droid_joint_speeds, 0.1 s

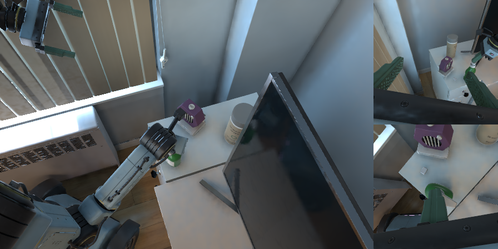R joints 0 0 20 115 11 -93 155, 398 -331 167, 42 5 -91, 14 -99 1, 0. L joints 22 7 -17 114 55 -72 136, 471 1 397, 41 -84 -34, -91 -34 -25, 110. Torso joints 439. Camera 83 -503 1029, 40 16 -90, 44 -90 4

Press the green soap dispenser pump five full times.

[0.07, 0.06, -0.04, 0.23, 0.01, -0.30, 0.11, 1.00, -0.02, 0.01, 0.01, 0.02, 0.01, 0.00, 0.00, 0.00, 0.002]
